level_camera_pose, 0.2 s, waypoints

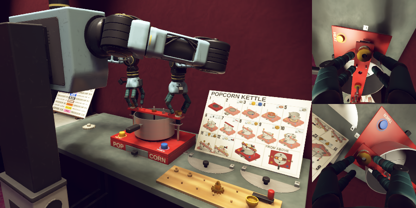R 96 284 1006, 0 100 7, -100 1 -6, 38, tips 18 -27 131, 19 27 131, -19 27 131, -19 -27 131. L -107 284 1136, 7 100 -4, 45 0 89, 39, tips 19 27 131, 19 -28 131, -19 -27 131, -19 26 131. Base. Camera 1301, 0 25 97, 100 1 0
R524571501500600507400501494038t500500500i500500500m500500500r500500500 L473571534507600496545500589039t500500500i500500500m500500500r500500500 B500500500

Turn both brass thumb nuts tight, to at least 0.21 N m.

R521571500495600506426500433038i500501500 L474571537508600501479500598038
